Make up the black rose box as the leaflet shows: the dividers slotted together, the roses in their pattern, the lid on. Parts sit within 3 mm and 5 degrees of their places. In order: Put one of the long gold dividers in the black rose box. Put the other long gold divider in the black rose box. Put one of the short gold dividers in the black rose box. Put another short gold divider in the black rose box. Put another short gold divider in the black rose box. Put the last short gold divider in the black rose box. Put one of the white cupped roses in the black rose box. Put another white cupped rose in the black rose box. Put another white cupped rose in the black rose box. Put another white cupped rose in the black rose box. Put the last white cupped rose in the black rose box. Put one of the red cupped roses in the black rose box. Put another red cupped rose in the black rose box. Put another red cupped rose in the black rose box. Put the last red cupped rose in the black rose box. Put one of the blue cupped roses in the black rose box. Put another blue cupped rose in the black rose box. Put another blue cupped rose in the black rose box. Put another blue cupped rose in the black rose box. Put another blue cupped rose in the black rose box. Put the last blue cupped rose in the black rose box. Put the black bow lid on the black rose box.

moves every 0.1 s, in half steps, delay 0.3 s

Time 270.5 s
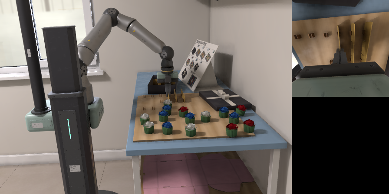C517 R529611621500600501600500500001e458503648

R500478500
R500452502500498500500
R501420506500496500500
R500406516500490500500e458464488
R498430555500470500500
R497466597498446500500
R497492617498436500500
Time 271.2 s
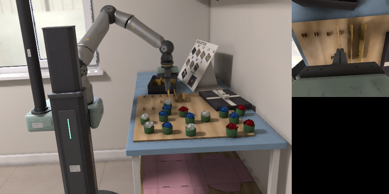C517 R529601622500600501600500502001e454498646

R497504619500434500500
R499510619500434500500
R497512619500434500500e497524525
R497512617500434500500e501528526
R497514617500434500500e507530523
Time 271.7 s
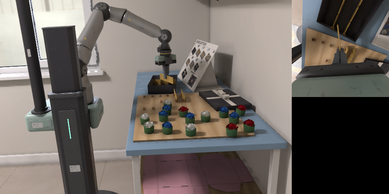C517 R529591646500600500588500547001e446496648

R497514617502434500500e513532523
R496516613502438500500
R498514593500450500500
R499510566500462500500
R500504536502478500500
